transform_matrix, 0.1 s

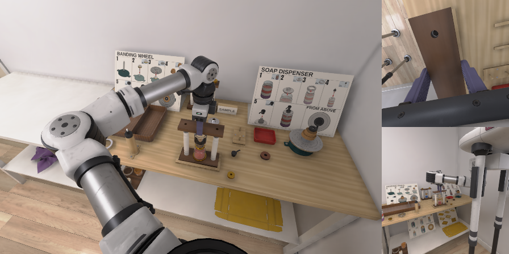R 725 91 201, -1 -1 -100, 100 0 -1, 53. Base. Head 13 44. Camera 250 19 661, 70 17 -69, 23 -97 0
matrix: 0.004 1.000 -0.010 0.725 1.000 -0.004 -0.006 0.091 -0.006 -0.010 -1.000 0.201; gripper: 0.053
base: 0.000 0.000 0.000
head: 0.233 0.768

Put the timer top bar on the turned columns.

matrix: 0.004 1.000 -0.009 0.726 1.000 -0.004 -0.006 0.091 -0.006 -0.009 -1.000 0.197; gripper: 0.043
head: 0.231 0.768
